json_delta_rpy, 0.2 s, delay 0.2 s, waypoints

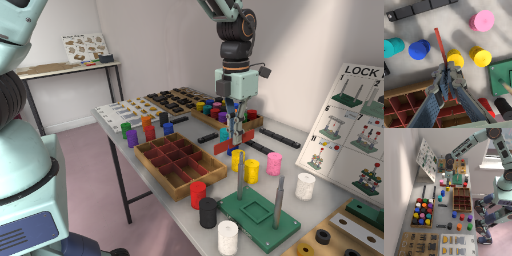R 523 15 875, 1 -1 -100, 11 -99 1, 2. Base. Camera 168 -449 1184, 39 81 -43, 89 -46 -5

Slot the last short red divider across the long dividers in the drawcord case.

{"arm": {"position": {"x": -55.9, "y": 5.7, "z": -1.0}, "rotation": {"roll": -0.2, "pitch": 0.8, "yaw": -0.1}, "grip": 0.00}, "base": {"forward": -0.1, "left": 0.1, "turn_left": 0.0}}
